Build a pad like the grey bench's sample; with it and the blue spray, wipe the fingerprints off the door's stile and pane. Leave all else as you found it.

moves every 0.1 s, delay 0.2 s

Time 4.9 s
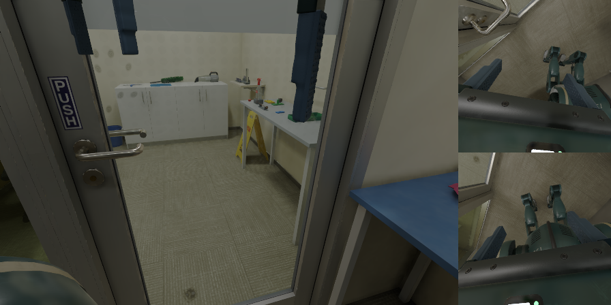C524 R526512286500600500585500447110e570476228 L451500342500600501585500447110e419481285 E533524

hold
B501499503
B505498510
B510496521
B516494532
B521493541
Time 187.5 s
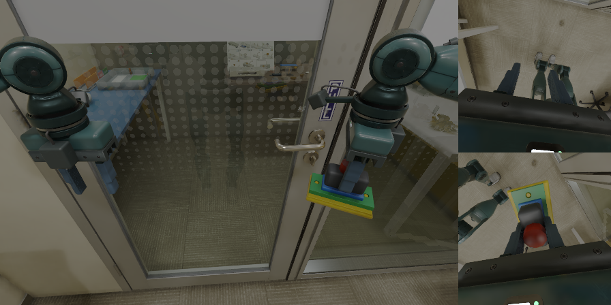C537 R553572324500600500538500592033e615530284 L439573321500600500600500501050e379520274 E500537

B496486460
B497487464
B497489468
B497490472
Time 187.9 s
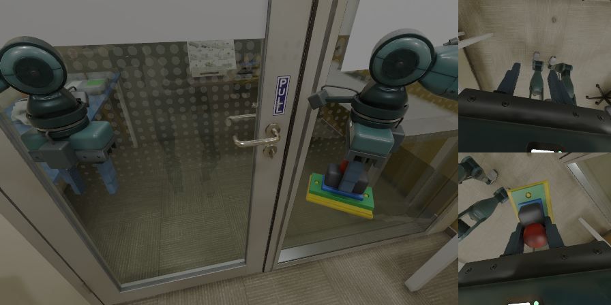C537 R553572325500600500538500592033e615530285 L439573321500600500600500501050e380520274 E500537

B498492476
B498493481
B499495486
B499496490
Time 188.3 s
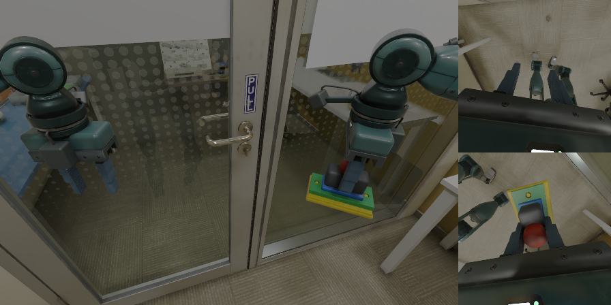C537 R553572325500600500538500592033e615530285 L439573321500600500600500501050e380520274 E500537

B500498494
hold
hold
hold
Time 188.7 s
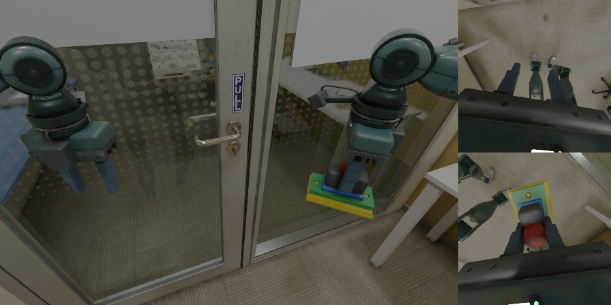C537 R553572325500600500538500592033e615530285 L439573321500600500600500501050e380520274 E500537

hold
hold
R485503514513495500500
R471505528526491499500
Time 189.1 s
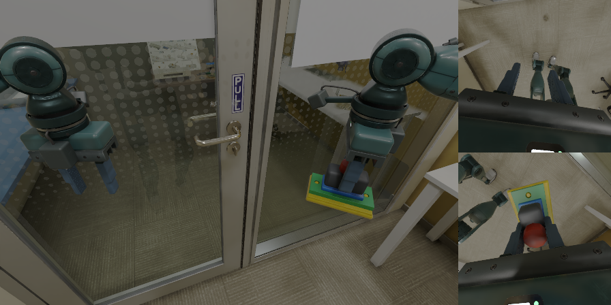C537 R553572325500600500538500592033e615530285 L439573321500600500600500501050e380520274 E500537

R467500533530489499500
R469494535531488499500
R472487536532488499500
R474480536531488500500e493498506
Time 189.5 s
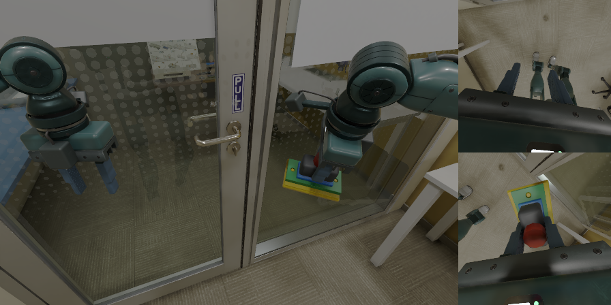C537 R542572336499594535526467591033e612531288 L439573321500600500600500501050e380520274 E500537

R477473537531488500500
R479466538531489499500
R480459538532489499500
R481453538532488499500
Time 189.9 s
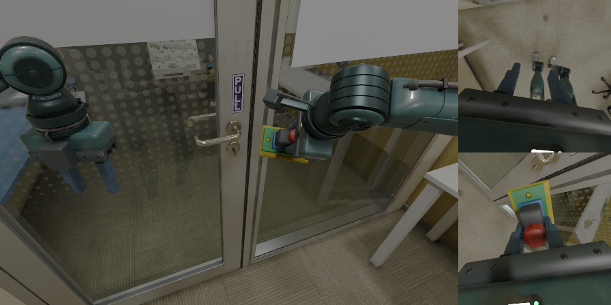C537 R531563352490569572511429569033e609531291 L439573321500600500600500501050e380520274 E500537

R483448537531488499500
R484443537531489499500e497500503
R485440535531489499500e495499504
R486443531527490499500
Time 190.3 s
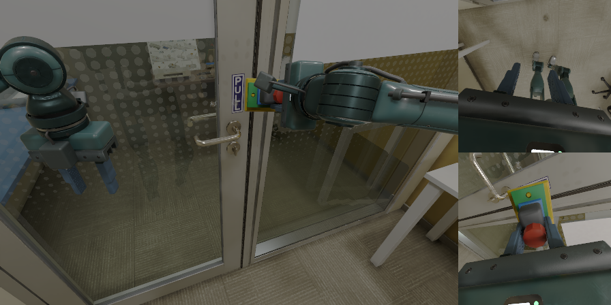C537 R523543368476530592502405531033e607532293 L439573321500600500600500501050e380520274 E500537

R492464518517494500500
R498486506
hold
hold
